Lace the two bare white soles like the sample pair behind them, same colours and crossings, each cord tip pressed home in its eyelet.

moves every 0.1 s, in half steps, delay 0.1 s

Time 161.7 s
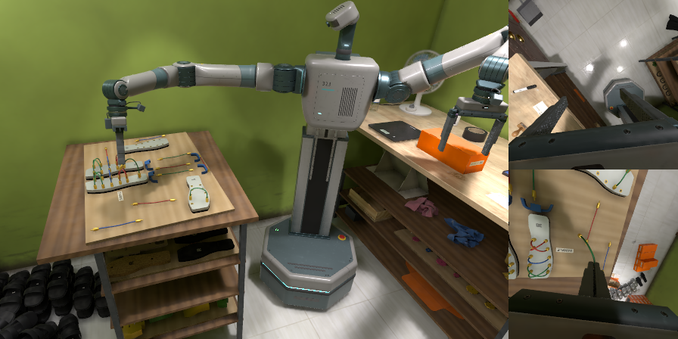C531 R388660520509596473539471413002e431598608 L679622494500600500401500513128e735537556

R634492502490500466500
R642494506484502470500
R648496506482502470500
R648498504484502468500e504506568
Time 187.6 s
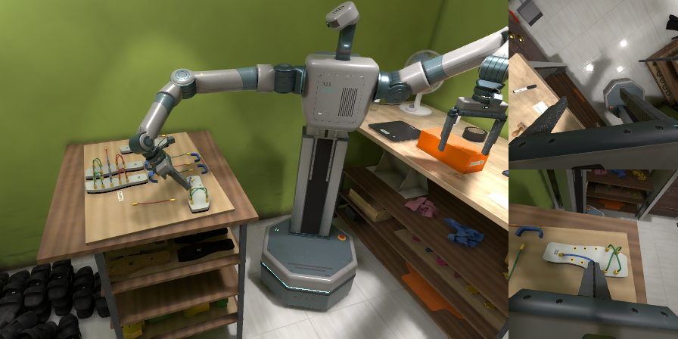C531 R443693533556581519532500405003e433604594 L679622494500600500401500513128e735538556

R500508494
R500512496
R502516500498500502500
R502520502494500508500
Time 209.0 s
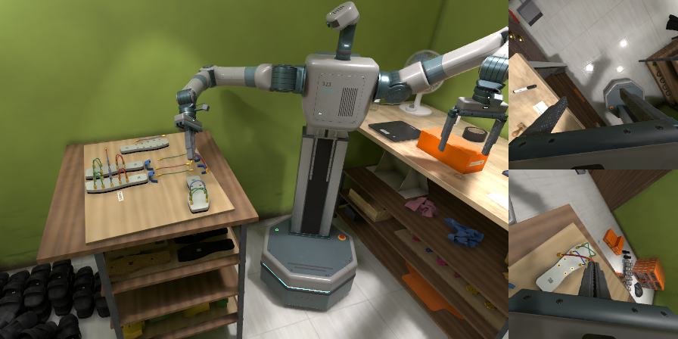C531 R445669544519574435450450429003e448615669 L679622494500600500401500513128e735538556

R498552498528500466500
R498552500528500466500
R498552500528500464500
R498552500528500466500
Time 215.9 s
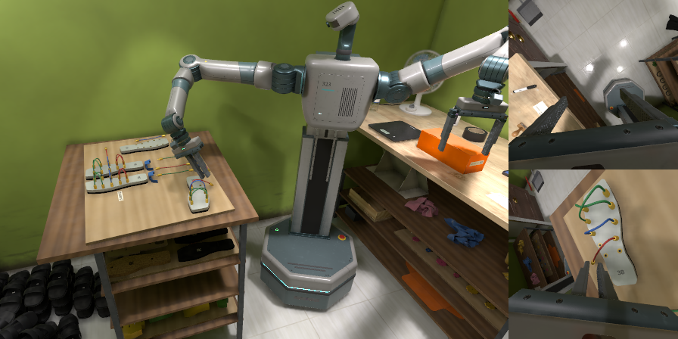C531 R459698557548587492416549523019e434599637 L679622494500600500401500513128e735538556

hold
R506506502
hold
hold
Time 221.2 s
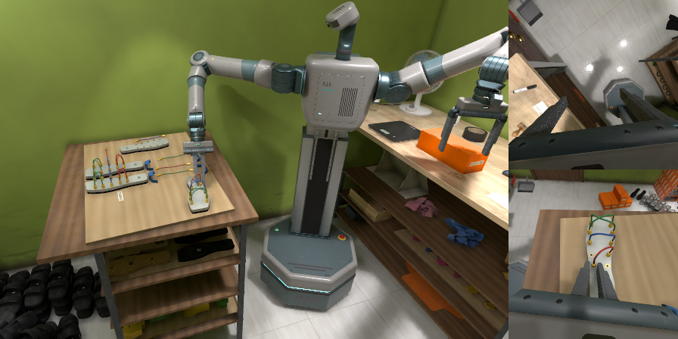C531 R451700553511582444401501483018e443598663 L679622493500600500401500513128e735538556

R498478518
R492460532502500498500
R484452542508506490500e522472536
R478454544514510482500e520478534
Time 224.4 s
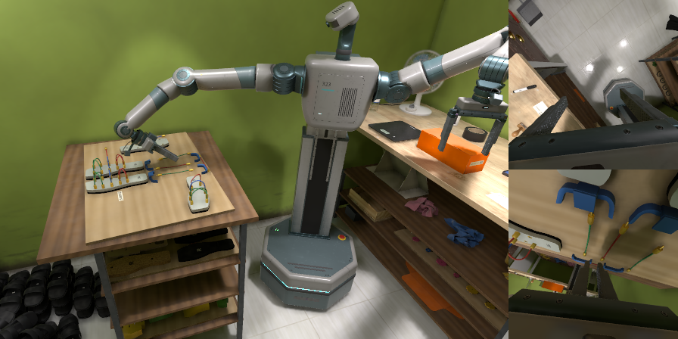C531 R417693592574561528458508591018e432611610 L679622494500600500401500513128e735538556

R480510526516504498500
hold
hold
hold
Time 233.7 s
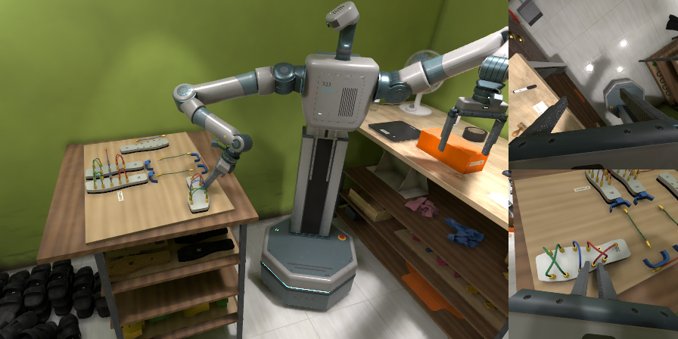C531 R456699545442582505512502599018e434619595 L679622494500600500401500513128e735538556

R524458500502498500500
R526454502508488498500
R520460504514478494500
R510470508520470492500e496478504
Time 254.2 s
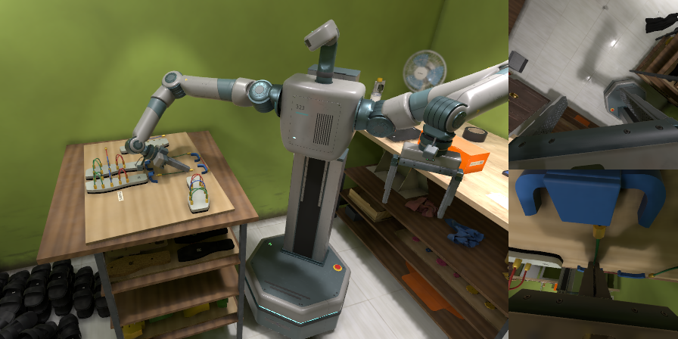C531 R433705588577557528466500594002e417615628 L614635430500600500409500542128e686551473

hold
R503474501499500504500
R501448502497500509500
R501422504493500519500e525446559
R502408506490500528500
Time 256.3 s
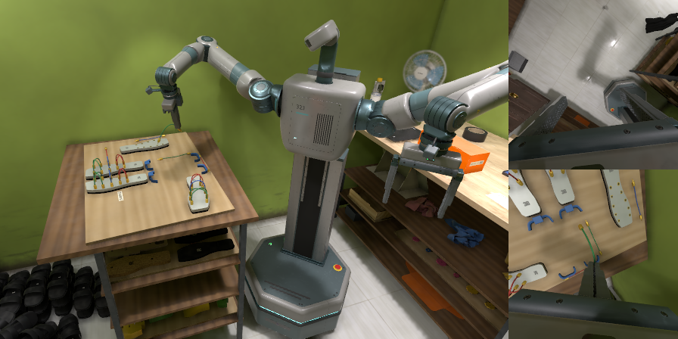C531 R418659610503595532515468594002e450580665 L614635430500600500409500542128e686551473

R431500587525538511500
R429498586526538508500e484464469
R430498588525538507500e478466463
R428498588527538506500
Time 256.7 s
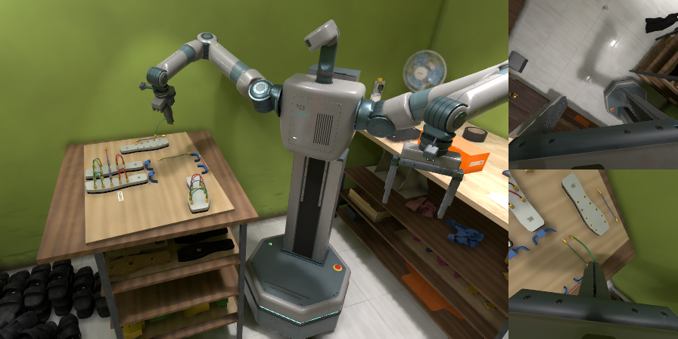C531 R405659625506589544538457582002e447575661 L614635430500600500409500542128e686551473

R428498588527538506500
R429504586527538506500e459498457
R437526579525536507500e452504448
R448552565523532505500e448520450
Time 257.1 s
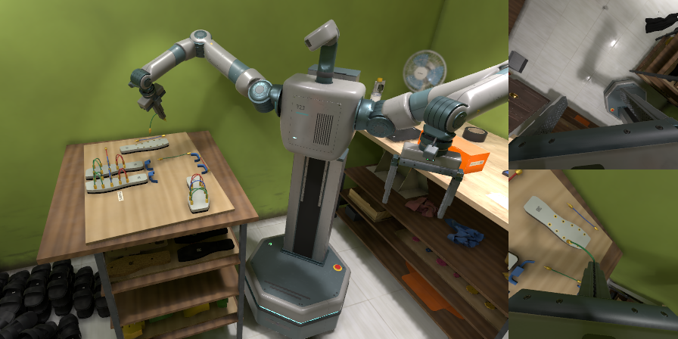C531 R393660640516582555557447563002e441574654 L614635430500600500409500542128e686551473

R467568542516522505500
R484568522509512503500
R497554509
R501536504
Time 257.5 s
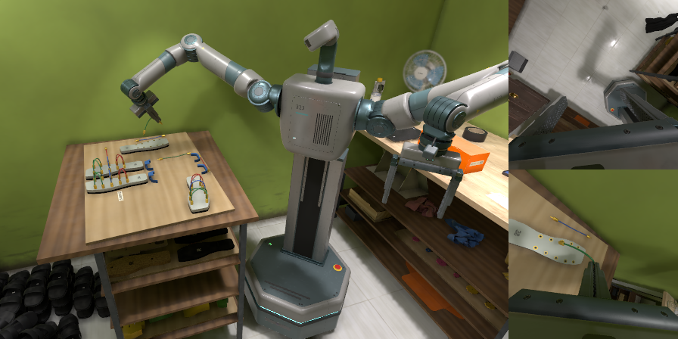C531 R386671647522577561565443549002e434580648 L614635430500600500409500542128e686551473

R504526499
R504524499
R502524499499500503500
R503524501497500505500
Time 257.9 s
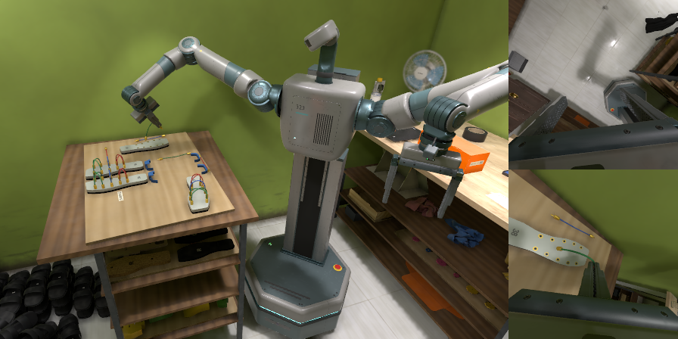C531 R387676647521577561566443549002e433582647 L614635430500600500409500542128e686551473

R504522501497500518500
R506520500495500529500
R509518501492500540500
R509518501491500545500
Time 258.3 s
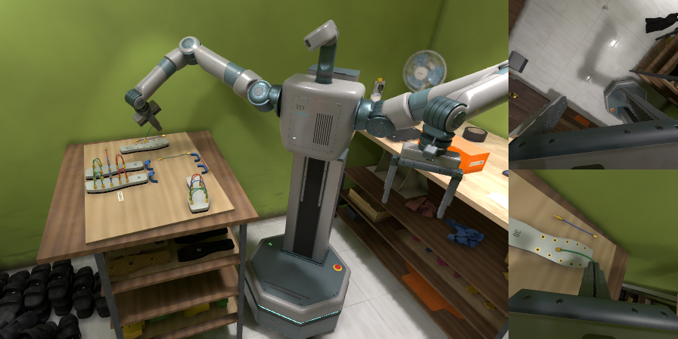C531 R387681647512580559572452550002e436578650 L614635430500600500409500542128e686551473

R509518501492500547500
R507520502492500547500
R506520500491500545500e535484531
R506520500491500543500
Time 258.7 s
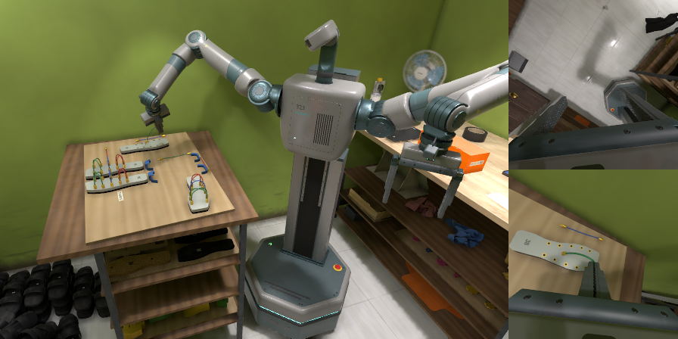C531 R388685647489582556582476552002e443574655 L614635430500600500409500542128e686551473

R507520502491500539500
R507524502494500533500e517518526
R506532500496500520500
R504538499497500511500
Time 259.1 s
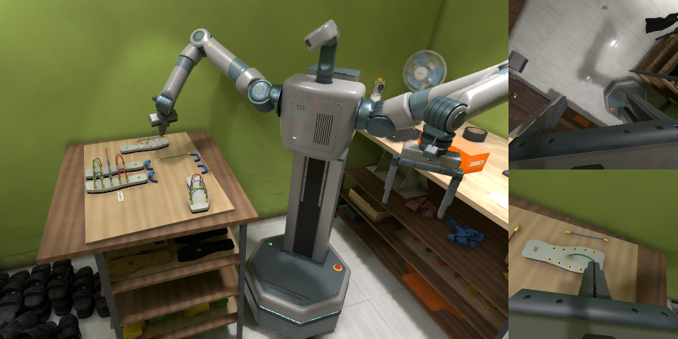C531 R389689648470580552585497552002e446575660 L614635430500600500409500542128e686551473

R502530499
hold
hold
hold
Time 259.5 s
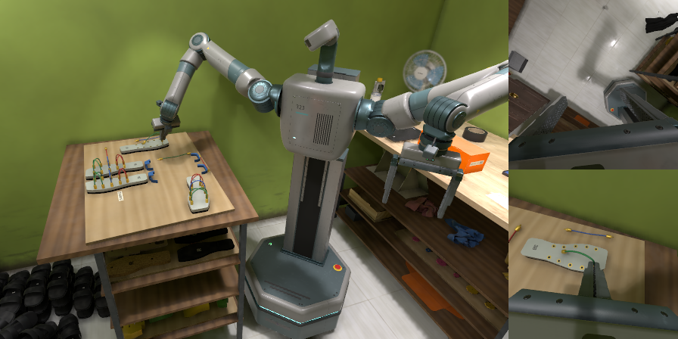C531 R389694647468579552585500552002e444578659 L614635430500600500409500542128e686551473

hold
hold
R501498502
hold
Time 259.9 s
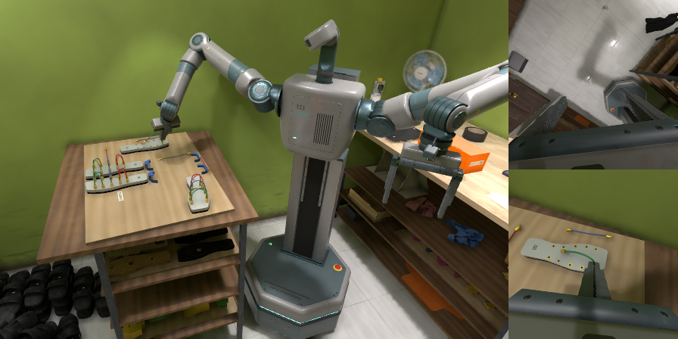C531 R389694647468580552585500552002e444578659 L614635430500600500409500542128e686551473

hold
hold
R503502503
R504506505
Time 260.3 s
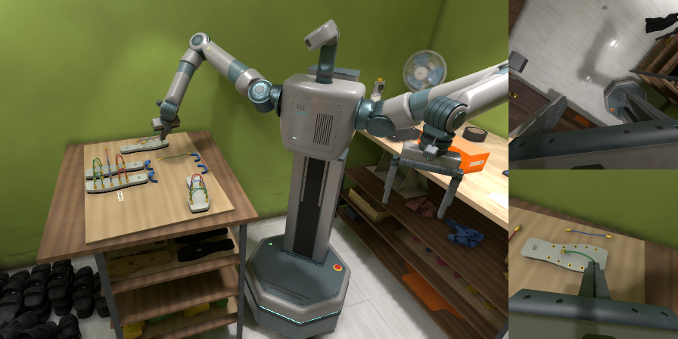C531 R389694647468579552585500552002e444578659 L614635430500600500409500542128e686551473

R503512503
R503516501
R501520502499500496500
R501524502498500494500
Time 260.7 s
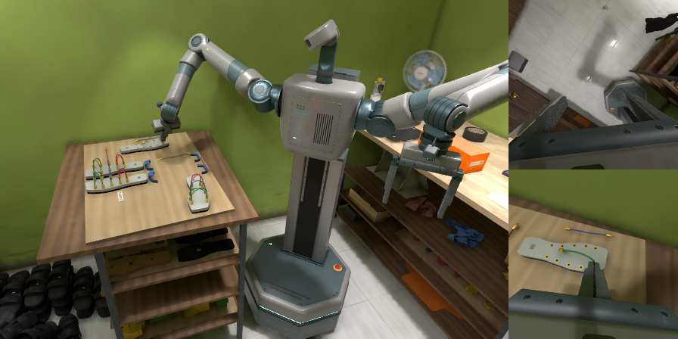C531 R389696648468579552585500552002e443579659 L614635430500600500409500542128e686551473

R501534502
R500542500
R501540502
R501530502
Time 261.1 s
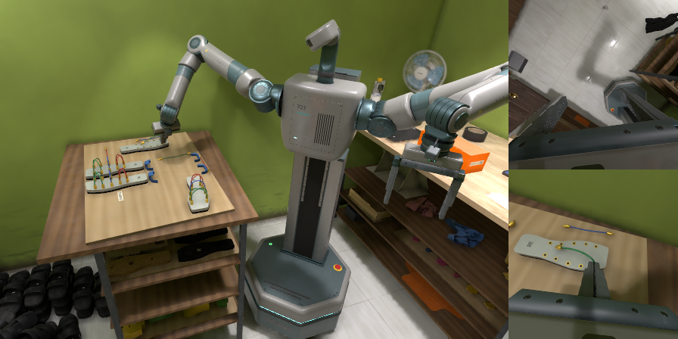C531 R389698648469579553585499552002e441581657 L615635430500600500409500542128e686550473

R501520502
R501508502
R501506502
hold
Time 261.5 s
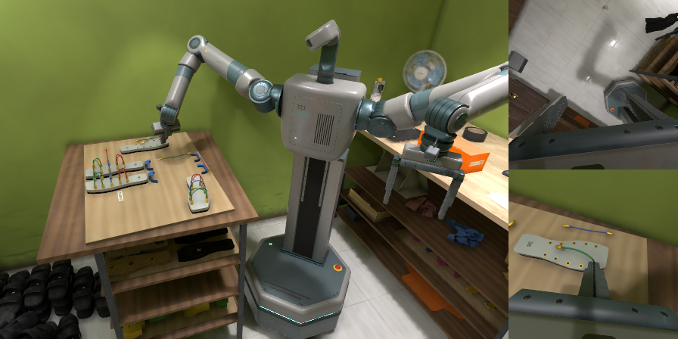C531 R389698648470580552585498552002e442580658 L614635430500600500409500542128e686551473

hold
hold
R501506504497500499516
hold
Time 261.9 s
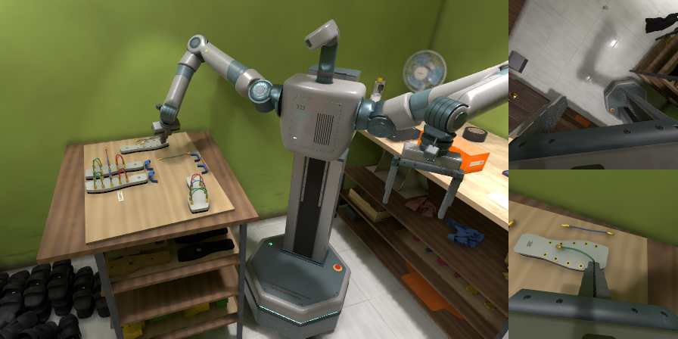C531 R389698648470580551585498552013e442580658 L614635430500600500409500542128e686551473

hold
R501500502
R504486494
R511464482
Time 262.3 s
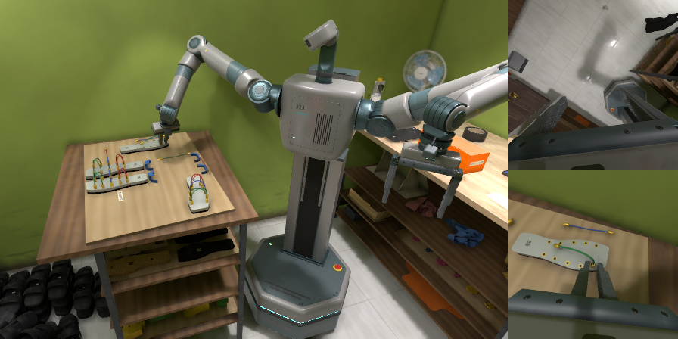C531 R389699648470581551585498552018e442580658 L614634430500600500409500542128e686551473

R512444473497502505500
R510430472490506516500e540474527
R503426476483512525500
R494426483477514533500
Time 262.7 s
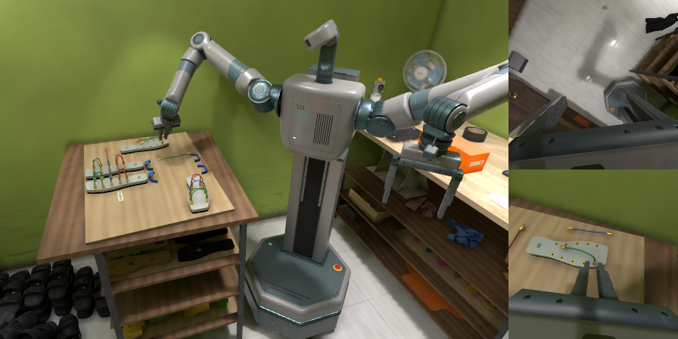C531 R390688643466581548587507549018e448576662 L614635430500600500409500542128e686551473

R480432483476516535500
R465446482474516536500
R453468477473516534500
R450498476472516532500
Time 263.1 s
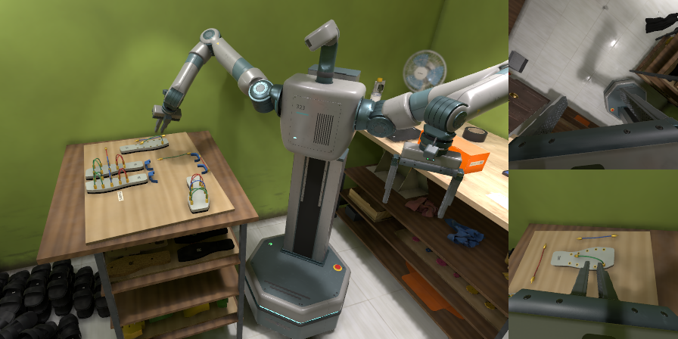C531 R385679639453579539587532538018e456575668 L614635430500600500409500542128e686551473

R453524479474514529500e499558521
R461540483478510524500e495578523
R473536488485506518500e499568521
R487522492e497542511
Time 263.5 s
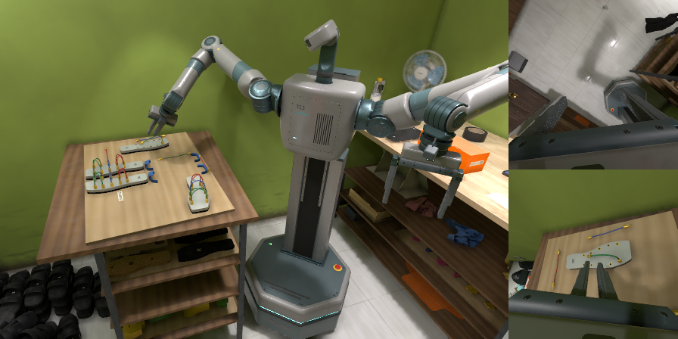C531 R377684636444576533583550526018e456586672 L614635430500600500409500542128e686551473

Re500522506
hold
hold
hold
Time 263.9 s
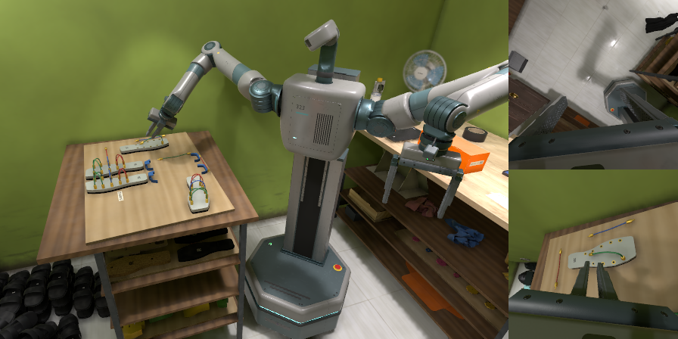C531 R377685635443576532582551525018e456589673 L614635430500600500409500542128e686551473

R501494504505492496500e503506501
R501492504513484494500e506508506
R501490504520474489500e506500504
R503490501523470486500e499486496
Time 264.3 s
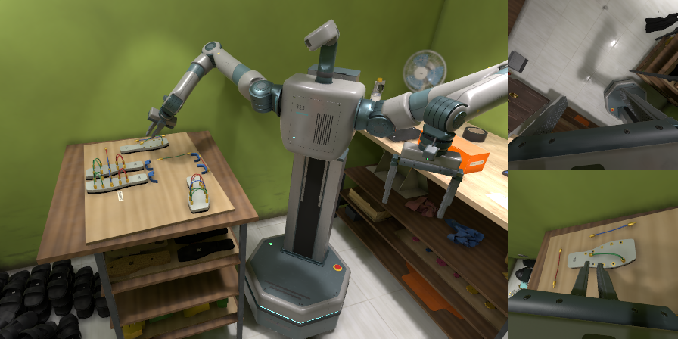C531 R377684636443576532581547535018e457589674 L614635430500600500409500542128e686551473

R503492501525466486500e494470487
R501492502525466486500e493468485
R501494502525464486500
R501492502525464486500
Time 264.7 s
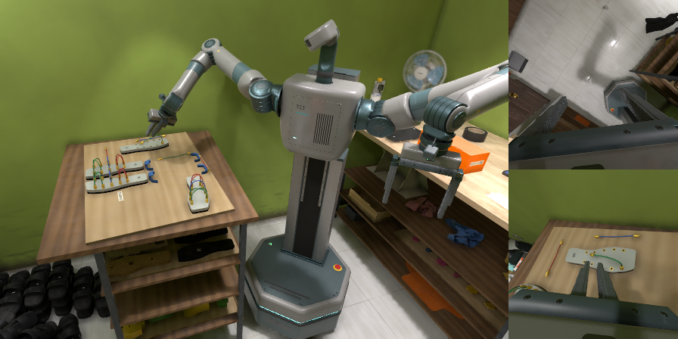C531 R376683636443576532575532557018e456584672 L614635430500600500409500542128e686551473

R503494501527464485500
R503494501527464485500
R502494499527464485500
R501494502525464486500
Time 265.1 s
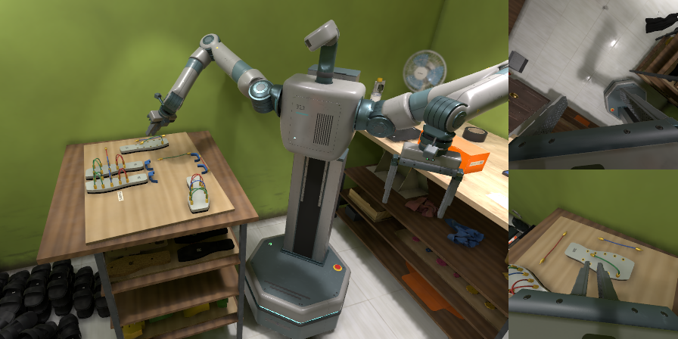C531 R376683636443576531563515577018e454579668 L614635430500600500409500542128e686551473

R501494502525464486500
R501494504525464486500
R503494501527464485500
R503494501527466485500
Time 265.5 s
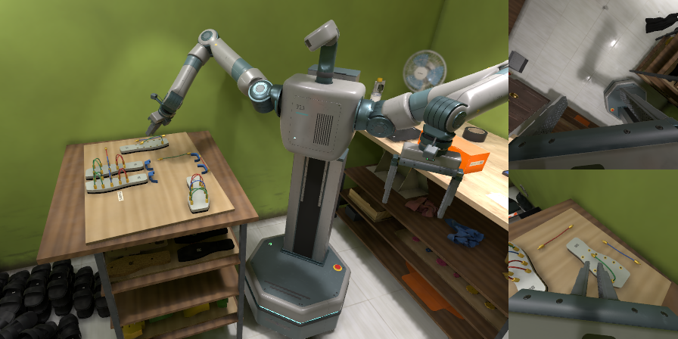C531 R376682636443576531545497589018e453573665 L614635430500600500409500542128e686551473

R503494501525466486500
R501494502525464486500
R501494502525464486500
R503494501527464485500
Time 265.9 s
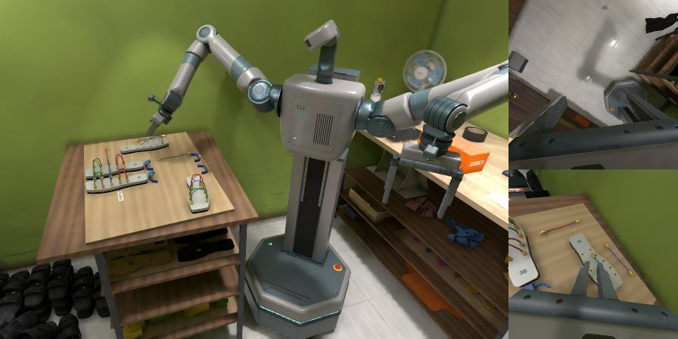C531 R376681636444577531523479595018e452568661 L614635430500600500409500542128e686551473

R503494501527464485500
R503494501525464486500
R501494502525464486500
R501494502525464486500
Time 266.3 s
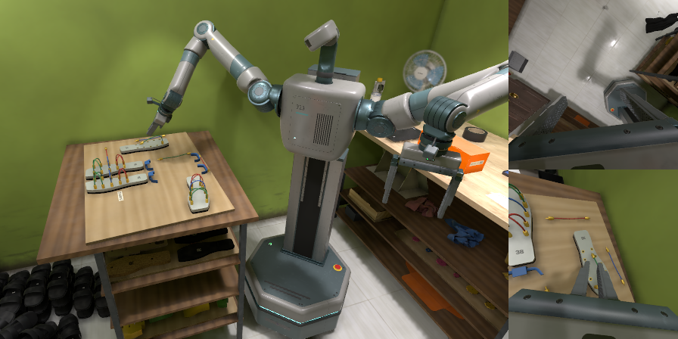C531 R376680636444577530500463593018e450563657 L614635430500600500409500542128e686551473

R501492502525464488500
R503494501525464488500
R503494501525464486500
R503494501527464485500
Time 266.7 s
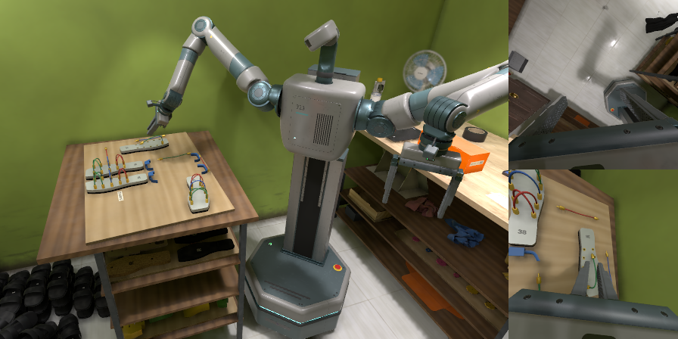C531 R376680636444577530476450583018e449559652 L614635430500600500409500542128e686551473

R501492502527464485500
R501494502525464486500
R501494502525464486500
R501494502525464486500
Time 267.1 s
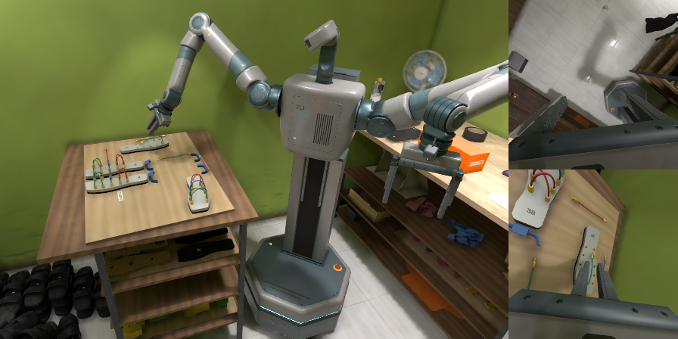C531 R376679636444577530454441567018e447554646 L614635430500600500409500542128e686551473

R503494501525464488500
R503494503525464488500
R503494501525464486500
R501494504525464486500
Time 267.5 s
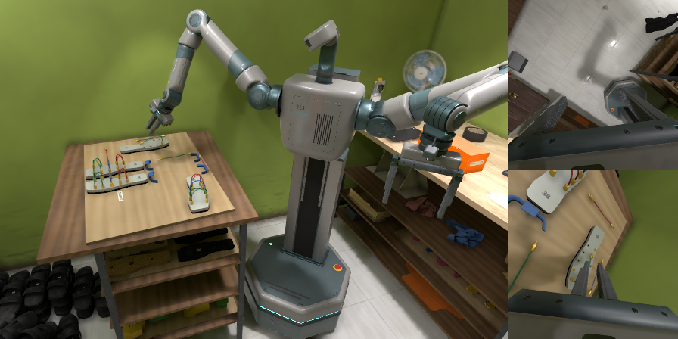C531 R376678636444577529437437545018e445550640 L614635430500600500409500542128e686551473

R499494503525464486500
R501496502525466488500
R501496502518476492500
hold
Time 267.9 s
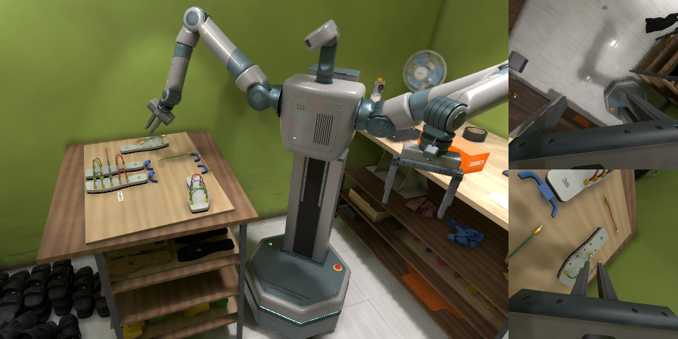C531 R376678636444577530425438522018e443548633 L614635430500600500409500542128e686551473

hold
hold
R501498504509488495500
R501498504516476491500
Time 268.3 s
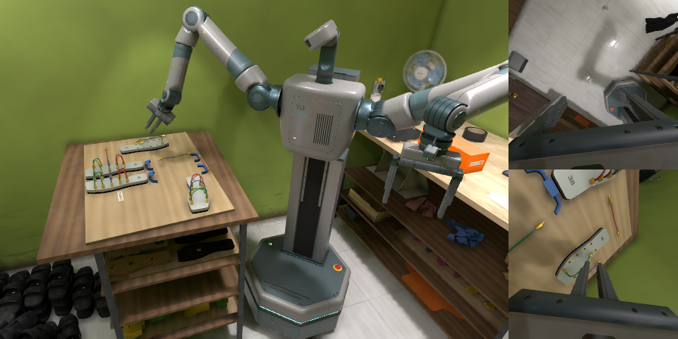C531 R376678637444577529424438518018e443547632 L614635430500600500409500542128e686551473

R499496504523466486500
R499496504525464486500
R499498504525464486500
R499500504525464488500
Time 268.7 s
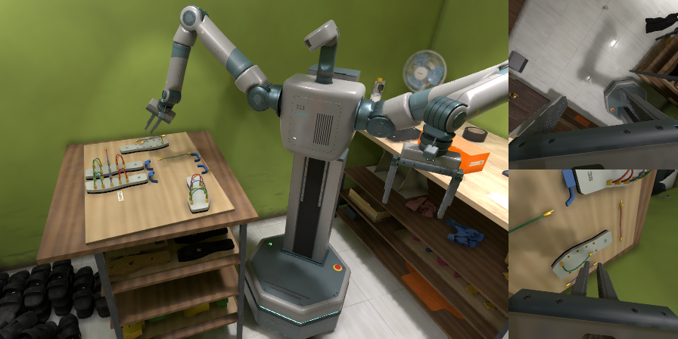C531 R375677637444578529417444493018e441545626 L614635430500600500409500542128e686551473

R501500504525464488500
R501500504525464488500
R501500502525464486500
R501502502525464486500
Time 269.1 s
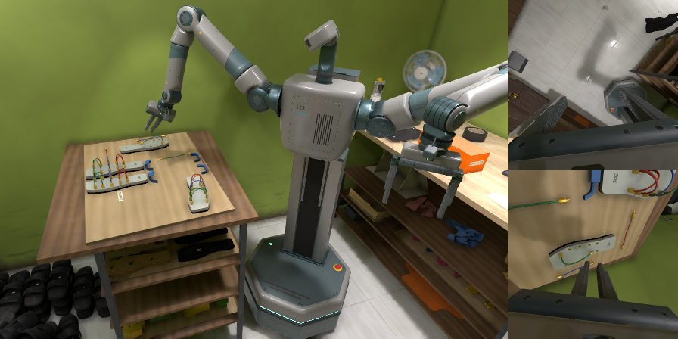C531 R375678638444578529418454466018e439545621 L614635430500600500409500542128e686551473

R501502502525464486500
R501502504525464488500
R501502504525462488500
R501502504525462488500
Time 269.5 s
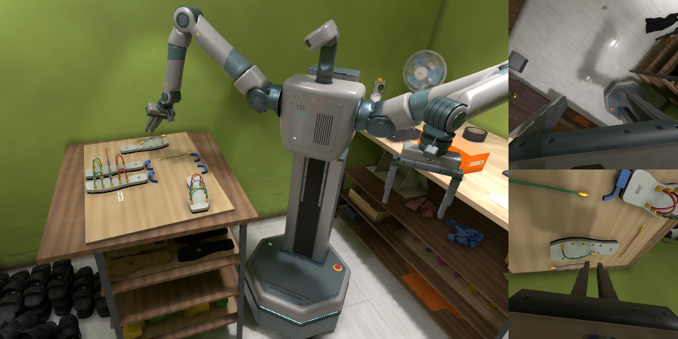C531 R375679638444578529425468442018e437545615 L614635430500600500409500542128e686551473

R501502502525464486500
R501502502525464486500
R501502502525464486500
R501502502525464488500
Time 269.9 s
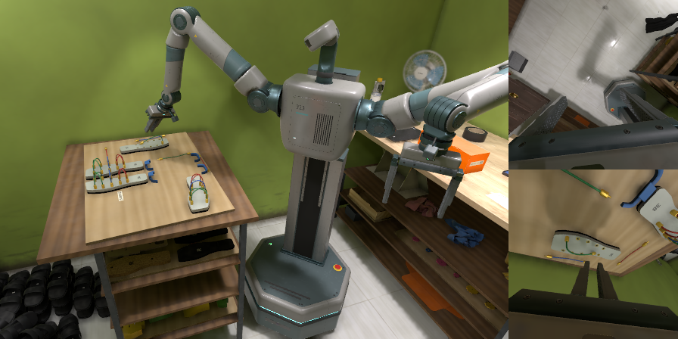C531 R375679638445579528438484423018e435545610 L614635430500600500409500542128e686551473

R501502502525464488500
R501502502525462488500
R501502502525462486500
R501502502525464486500
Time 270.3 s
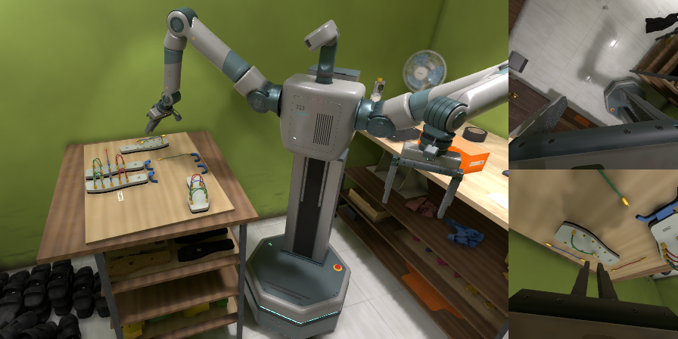C531 R375680638445579528457502410018e433546605 L614635430500600500409500542128e686551473

R503502503525464488500
R503502501525464488500
R503502501525462488500
R501502502525464488500
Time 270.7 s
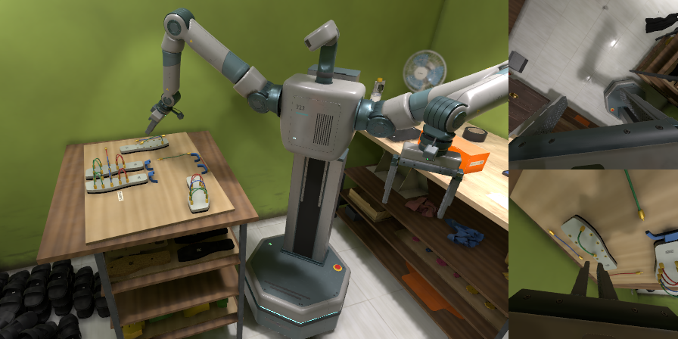C531 R375681638445579528479519404018e431547600 L614635430500600500409500542128e686551473

R501502502525464488500
R501502502525464486500
R501502502525462486500
R501502502523462486500
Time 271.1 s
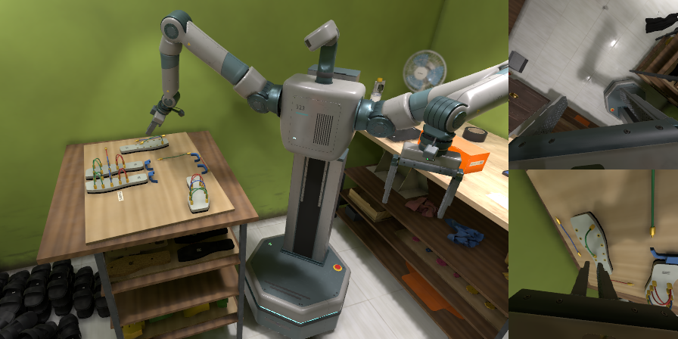C531 R374681638445579528503535406018e429549595 L614635430500600500409500542128e686551473

R503502501524462488500
R503502501525464488500
R503502501525464488500
R501502502525464488500
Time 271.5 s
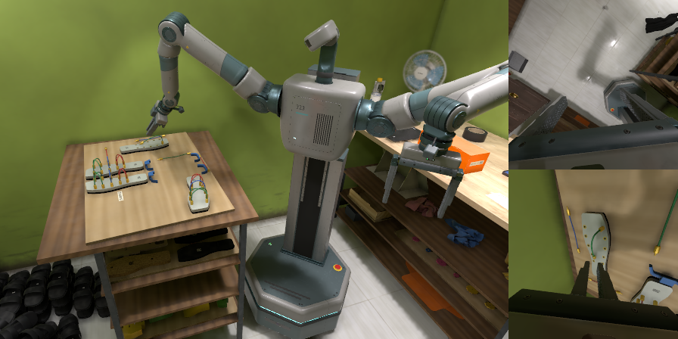C531 R374682638445579527526547416018e427551590 L614635430500600500409500542128e686551473

R501502502524466488500
R501504504522468489500
R501506504520470489500
R501506504516474491500
